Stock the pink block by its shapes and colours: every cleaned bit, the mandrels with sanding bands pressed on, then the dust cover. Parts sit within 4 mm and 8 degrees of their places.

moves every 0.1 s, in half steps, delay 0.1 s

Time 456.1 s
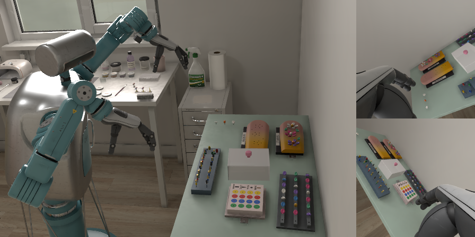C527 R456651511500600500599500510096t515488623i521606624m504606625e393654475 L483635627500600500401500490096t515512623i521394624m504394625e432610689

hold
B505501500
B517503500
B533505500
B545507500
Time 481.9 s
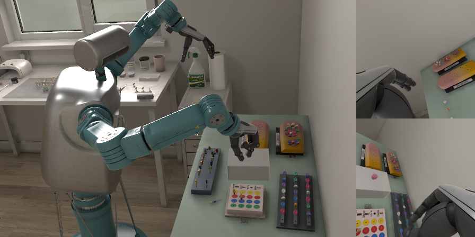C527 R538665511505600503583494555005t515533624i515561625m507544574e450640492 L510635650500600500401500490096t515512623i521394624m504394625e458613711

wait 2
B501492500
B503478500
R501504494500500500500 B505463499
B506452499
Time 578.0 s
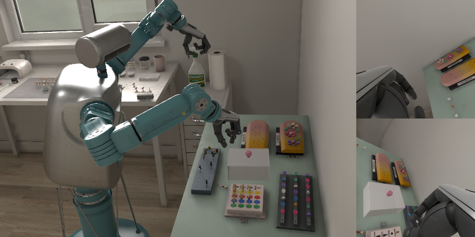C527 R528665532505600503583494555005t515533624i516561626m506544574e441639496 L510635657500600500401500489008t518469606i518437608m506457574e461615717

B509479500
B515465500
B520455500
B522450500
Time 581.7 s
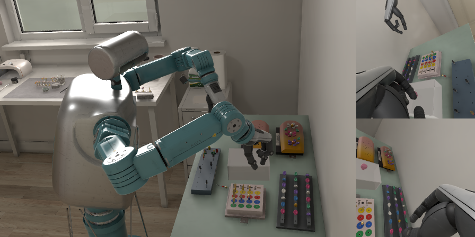C527 R546665499505600503583494555005t515533624i516561626m506544574e459639463 L523676585500600500456500590008t518469606i518437608m506457574e497646674

L492524449498534500500
L495524450498534500500e511516457
L495524450500534500500e511516451
L494524448500534500500e508520447
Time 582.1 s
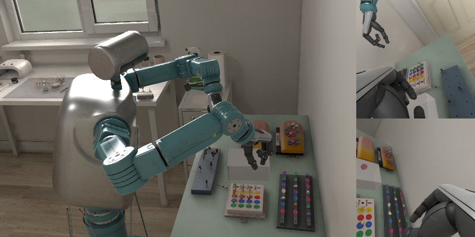C527 R546665499505600503583494555005t515533624i516561626m506544574e460639463 L522681574500600500480500598008t518469606i518437608m506457574e500650664

L492524449500534500500
L493524450500534500500
L495526450500534500500e501510438
L495526450500534498500e497500438
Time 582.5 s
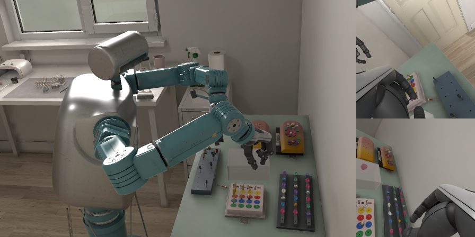C527 R546665499505600503583494555005t515533624i516561626m506544574e460639463 L520686563499600500506500600008t518469606i518437608m506457574e501654650

L497528452500534498500e493498438
L497534456500530500500e492500441
L498542462500518500500e493502452
L501546470e493506471
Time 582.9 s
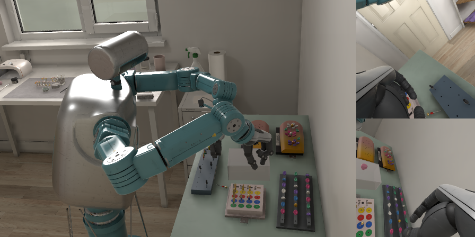C527 R546665499505600503583494555005t515533624i516561626m506544574e460640463 L519693553499600500529500596008t518469606i518437608m506457574e499654638

L504550477e494516479
L504552483e496524482
L505546489
L503536494
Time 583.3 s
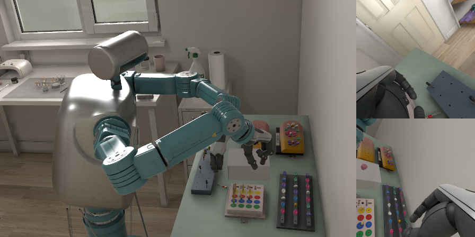C527 R546665499505600503583494555005t515533624i516561626m506544574e459639463 L520703549500600500530500596008t518469606i518437608m506457574e498657634

L502520498
L502510498
L502504500
hold
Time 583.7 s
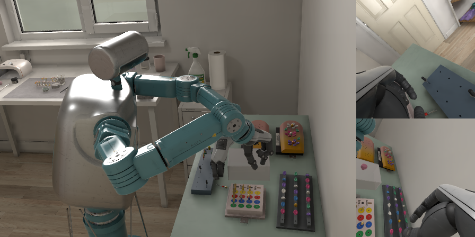C527 R546665499505600503583494555005t515533624i516561626m506544574e460639463 L520708548500600500529500596008t518469606i518437608m506457574e498660633

hold
hold
L500508500
L498518502
L498532504
